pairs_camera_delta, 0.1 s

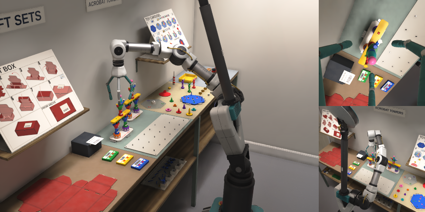R -219 -33 2022, 0 91 41, 89 18 -41, 104, tips 0 -58 200, 51 29 199, -51 29 199. Camera 1002, 0 -91 -40

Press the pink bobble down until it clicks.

position x=+0 y=+33 z=+15 rotation rx=-0.1 ry=+0.0 rz=+0.0 grip=+1 thumb thumb_x=+0 thumb_y=+0 thumb_z=+0 index index_x=+0 index_y=+0 index_z=+0 middle middle_x=+0 middle_y=+1 middle_z=+0
